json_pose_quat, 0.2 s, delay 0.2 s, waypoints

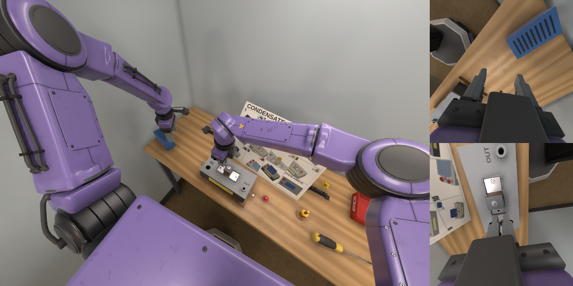R 395 140 165, 0 -1 -100, -99 10 0, 10. L 430 427 151, 0 0 -100, 89 45 0, 60. Base. Camera 116 35 688, 54 27 -80, 45 -89 0
{"right": {"position": [0.395, 0.140, 0.165], "rotation": [0.005, 0.670, -0.742, 0.002], "gripper": 0.010}, "left": {"position": [0.430, 0.427, 0.151], "rotation": [0.001, 0.524, 0.852, 0.000], "gripper": 0.060}, "base": [0.000, 0.000, 0.000]}

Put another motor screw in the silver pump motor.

{"right": {"position": [0.408, 0.147, 0.108], "rotation": [0.000, 0.664, -0.748, 0.000], "gripper": 0.000}, "left": {"position": [0.431, 0.426, 0.151], "rotation": [0.001, 0.528, 0.849, 0.001]}}
